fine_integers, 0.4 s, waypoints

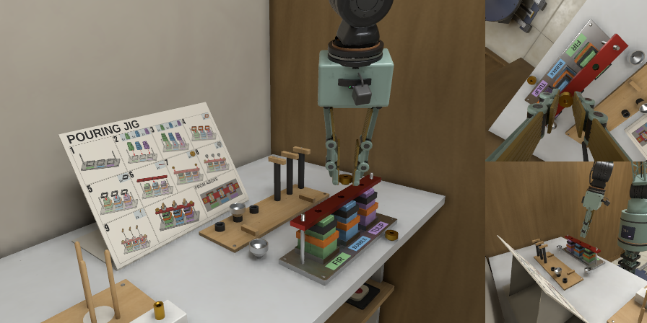R 686 27 174, 13 -22 -97, 85 53 0, 26. Camera 323 697 456, 66 -68 -32, -72 -69 -3
68552,2664,17414,14085,25485,-1861,2646

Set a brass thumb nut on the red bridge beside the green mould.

69510,13252,17414,11470,26601,-1472,1590
